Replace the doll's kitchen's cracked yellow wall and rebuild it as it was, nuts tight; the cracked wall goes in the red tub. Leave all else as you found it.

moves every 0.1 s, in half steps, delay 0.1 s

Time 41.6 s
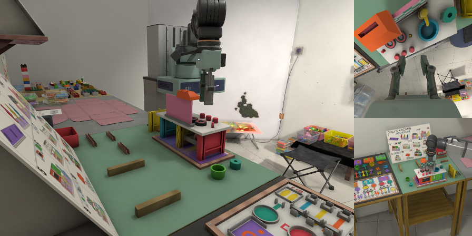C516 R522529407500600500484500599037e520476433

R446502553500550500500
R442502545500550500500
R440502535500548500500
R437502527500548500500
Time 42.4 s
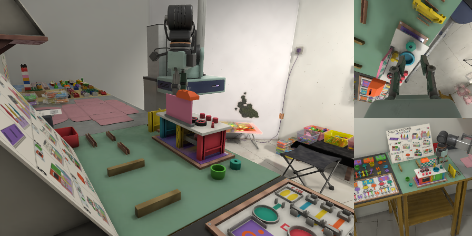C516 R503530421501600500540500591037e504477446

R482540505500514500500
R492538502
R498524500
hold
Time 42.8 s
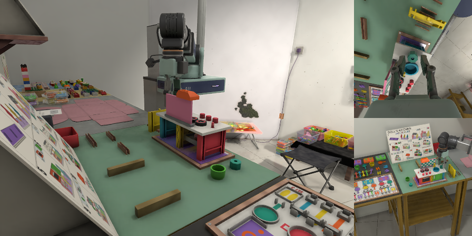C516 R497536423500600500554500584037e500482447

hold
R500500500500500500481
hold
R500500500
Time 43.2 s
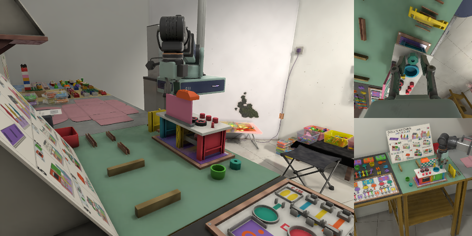C516 R497537423500600500554500584037e500483447

hold
hold
hold
R500500500500500500493
R500500500500500500504
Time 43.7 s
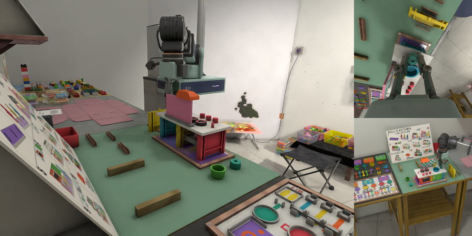C516 R497537423500600500554500584024e500483447

hold
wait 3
R500500500500454500500
R500500500500410500500
R500500500500374500500
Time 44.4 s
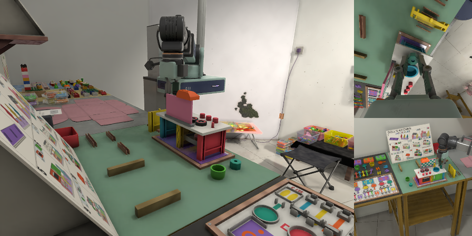C516 R497537423500600500550500586024e500483447

R500500500500366500500
R500500500500362500500
R500500500500362500500
R500500500500360500500
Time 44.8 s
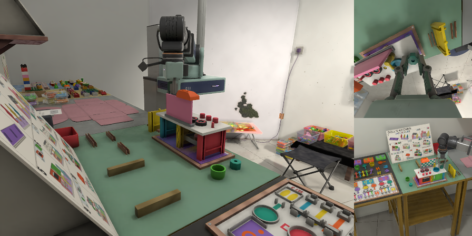C516 R497537423500600500479500598024e500483447

R500500500500360500500
R500500500500360500500
R500500500500362500500
R500500500500362500500
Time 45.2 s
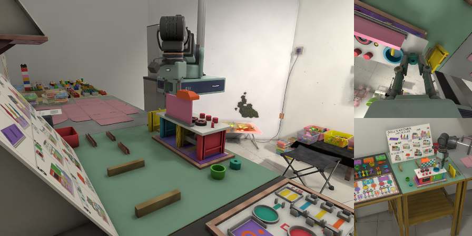C516 R497537423500600500410500543024e500483447

R500500500500362500500
R500500500500360500500
R500500500500360500500
R500500500500360500500
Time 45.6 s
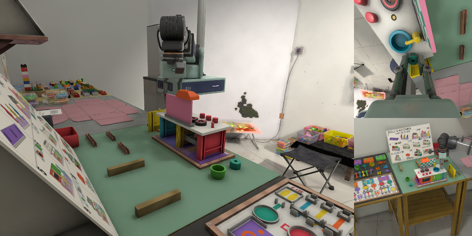C516 R497537423500600500406500465024e500483447

R500500500500362500500
R500500500500362500500
R500500500500362500500
R498500500500360500500
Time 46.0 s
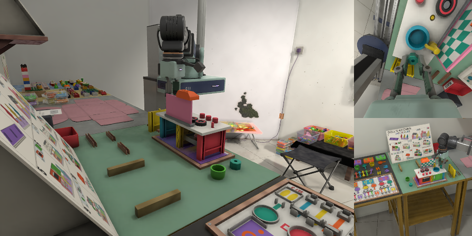C516 R497537423500600500460500408024e500483447

R498500500500360500500
R500500500500360500500
R500500500500362500500
R500500500500362500500
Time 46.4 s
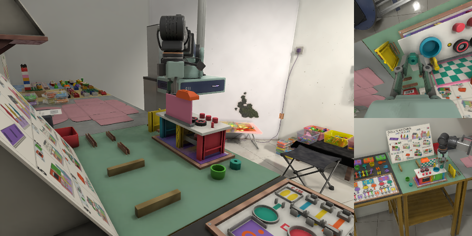C516 R497537423500600500529500404024e500483447

R500500500500366500500
R500500500500394500500
R500500500500428500510
R500500500500462500507
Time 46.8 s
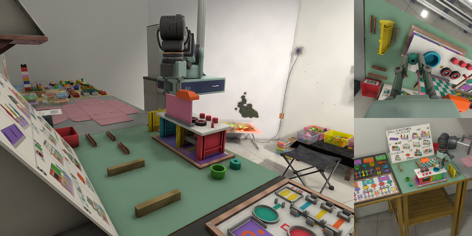C516 R497536423500600500587500450024e500483447

hold
hold
R500500500500506500500
R500500500500546500500
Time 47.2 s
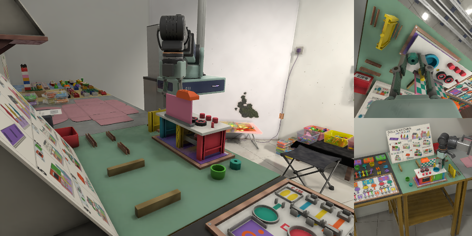C516 R497536423500600500594500465031e500483447

R500500500500590500500
R500500500500626500500
R500500500500640500500
R500500500500644500500
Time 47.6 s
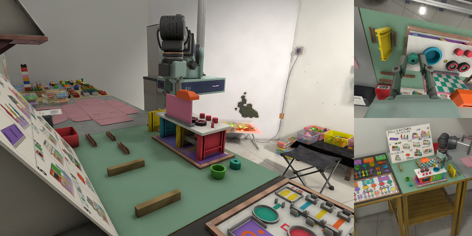C516 R497536423500600500565500424031e500483447

R500500500500644500500
R500500500500644500500
R500500500500644500500
R500500500500644500500
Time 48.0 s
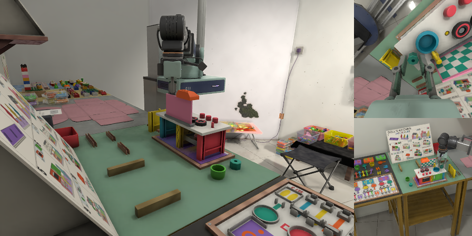C516 R497536423500600500488500401031e500483447

R500500500500644500500
R500500500500644500500
R500500500500644500500
R500500500500644500500
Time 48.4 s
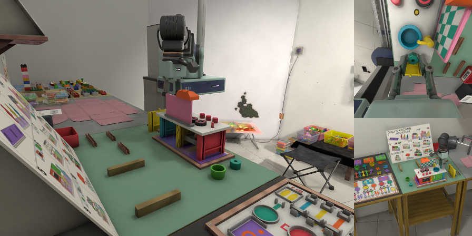C516 R497536423500600500418500442031e500483447

R500500500500644500500
R500500500500644500500
R500500500500644500500
R500500500500644498500
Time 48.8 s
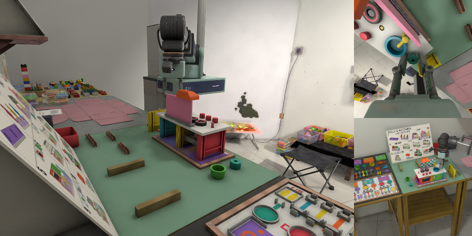C516 R497536423500600500401500511031e500483447

R500500500500644498500
R500500500500644500500
R500500500500644500500
R500500500500644500500
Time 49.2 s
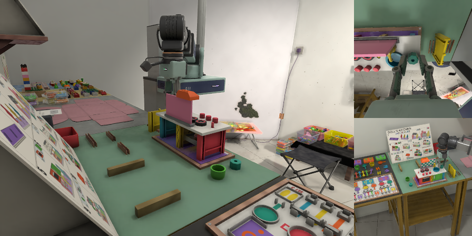C516 R497536423500600500442500581031e500483447

R500500500500644500500
R500500500500644500500
R500500500500644500500
R500500500500644500500
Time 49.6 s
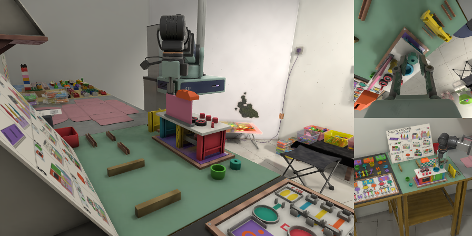C516 R497536423500600500531500595031e500482447

R500500500500638500500
R500500500500610500500
R500500500500576500500
R500500500500542500500
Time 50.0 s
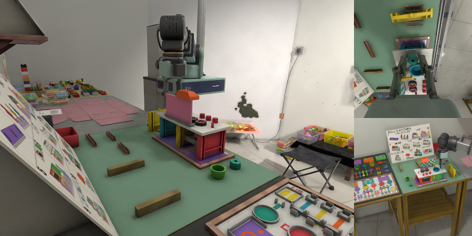C516 R497536423500600500587500550031e500482447

hold
hold
R500500500500500500487
hold
